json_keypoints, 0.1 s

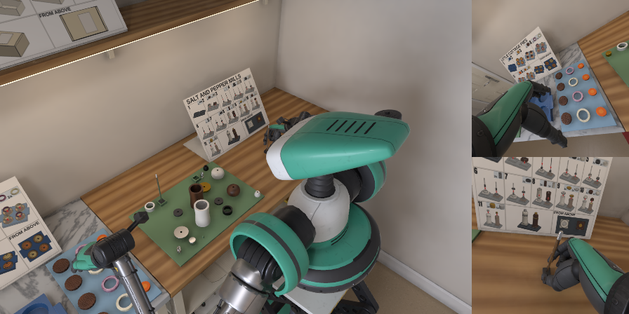R 509 -398 47, 15 41 -90, 94 -35 -1, 14, tips 15 27 125, 15 67 126, 7 44 74, -10 40 66, -21 39 59. L 342 480 239, 0 0 -100, -96 -26 0, 96, tips 15 12 123, 21 -106 124, 4 -106 125, -13 -107 122, -28 -104 102. Base. Camera -231 600 1037, 52 -55 -65, -73 -69 0
{"right": {"points": [491.9, -446.7, 154.8, 493.7, -392.1, 46.7, 525.1, -403.8, 46.5], "thumb": [14.7, 26.5, 124.5], "index": [15.2, 66.7, 125.6], "middle": [6.5, 43.5, 74.5], "ring": [-10.0, 40.2, 66.1], "little": [-21.4, 39.2, 59.4]}, "left": {"points": [341.9, 480.4, 358.9, 286.2, 464.7, 238.9, 398.0, 495.4, 238.9], "thumb": [15.1, 12.0, 123.1], "index": [21.1, -105.7, 124.2], "middle": [4.0, -106.2, 125.3], "ring": [-12.5, -106.9, 121.5], "little": [-28.1, -104.4, 102.2]}, "base": [0.0, 0.0, 0.000]}

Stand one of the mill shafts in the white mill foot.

{"right": {"points": [492.6, -447.4, 155.5, 498.4, -394.3, 47.3, 522.0, -403.1, 47.2], "thumb": [14.7, 33.6, 124.5], "index": [15.2, 60.7, 125.6], "middle": [6.5, 43.6, 74.6], "ring": [-10.1, 40.2, 66.2], "little": [-21.2, 39.2, 59.5]}, "left": {"points": [342.0, 480.3, 358.9, 286.2, 464.6, 238.9, 398.1, 495.3, 238.9]}}
